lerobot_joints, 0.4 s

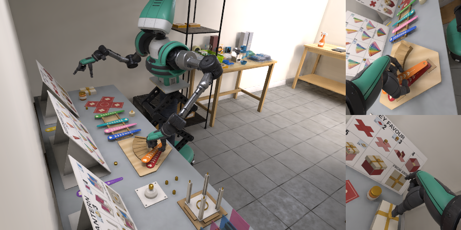R joints 15 47 -5 131 26 -73 32, 513 -269 161, 30 -3 -95, 95 0 30, 72, tips 15 -12 123, 15 106 124, 6 44 75, -10 40 67, -21 39 59. L joints 52 105 -80 88 150 -51 -105, 328 556 30, 6 6 -100, -59 81 2, 13, tips 17 -27 107, 18 -65 109, 6 -45 62, -10 -43 56, -22 -42 51. Torso joints 231. Base. Camera 717 1381 747, -43 -76 -49, -88 47 6
{"right_j1.pos": 14.6, "right_j2.pos": 47.1, "right_j3.pos": -4.6, "right_j4.pos": 130.7, "right_j5.pos": 25.6, "right_j6.pos": -73.5, "right_j7.pos": 32.0, "right_grip.pos": 75, "right_thumb_x.pos": 15.1, "right_thumb_y.pos": -12.3, "right_thumb_z.pos": 123.0, "right_index_x.pos": 15.4, "right_index_y.pos": 105.5, "right_index_z.pos": 123.8, "right_middle_x.pos": 5.9, "right_middle_y.pos": 43.9, "right_middle_z.pos": 74.7, "right_ring_x.pos": -10.1, "right_ring_y.pos": 39.9, "right_ring_z.pos": 66.6, "right_little_x.pos": -21.0, "right_little_y.pos": 39.1, "right_little_z.pos": 59.2, "left_j1.pos": 51.7, "left_j2.pos": 105.2, "left_j3.pos": -80.3, "left_j4.pos": 87.6, "left_j5.pos": 150.5, "left_j6.pos": -50.6, "left_j7.pos": -104.9, "left_grip.pos": 13, "left_thumb_x.pos": 17.0, "left_thumb_y.pos": -27.2, "left_thumb_z.pos": 107.3, "left_index_x.pos": 17.5, "left_index_y.pos": -64.6, "left_index_z.pos": 108.5, "left_middle_x.pos": 6.1, "left_middle_y.pos": -44.9, "left_middle_z.pos": 62.3, "left_ring_x.pos": -10.4, "left_ring_y.pos": -43.3, "left_ring_z.pos": 55.7, "left_little_x.pos": -22.0, "left_little_y.pos": -41.9, "left_little_z.pos": 51.0, "t1.pos": 230.6, "forward.pos": 0.0, "left.pos": 0.0, "turn_left.pos": 0.0}

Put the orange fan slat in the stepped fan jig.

{"right_j1.pos": 14.6, "right_j2.pos": 47.1, "right_j3.pos": -4.6, "right_j4.pos": 130.7, "right_j5.pos": 25.6, "right_j6.pos": -73.5, "right_j7.pos": 32.0, "right_grip.pos": 75, "right_thumb_x.pos": 14.9, "right_thumb_y.pos": -11.9, "right_thumb_z.pos": 123.1, "right_index_x.pos": 15.7, "right_index_y.pos": 105.6, "right_index_z.pos": 124.2, "right_middle_x.pos": 5.8, "right_middle_y.pos": 43.0, "right_middle_z.pos": 75.2, "right_ring_x.pos": -10.3, "right_ring_y.pos": 40.3, "right_ring_z.pos": 66.5, "right_little_x.pos": -20.7, "right_little_y.pos": 39.1, "right_little_z.pos": 59.2, "left_j1.pos": 51.6, "left_j2.pos": 104.7, "left_j3.pos": -80.6, "left_j4.pos": 87.3, "left_j5.pos": 150.5, "left_j6.pos": -50.3, "left_j7.pos": -105.1, "left_grip.pos": 0, "left_thumb_x.pos": 17.2, "left_thumb_y.pos": -38.0, "left_thumb_z.pos": 102.3, "left_index_x.pos": 19.5, "left_index_y.pos": -53.2, "left_index_z.pos": 103.1, "left_middle_x.pos": 6.1, "left_middle_y.pos": -44.9, "left_middle_z.pos": 62.3, "left_ring_x.pos": -10.7, "left_ring_y.pos": -43.6, "left_ring_z.pos": 55.4, "left_little_x.pos": -21.5, "left_little_y.pos": -41.2, "left_little_z.pos": 51.1, "t1.pos": 230.6, "forward.pos": 0.0, "left.pos": 0.0, "turn_left.pos": 0.0}
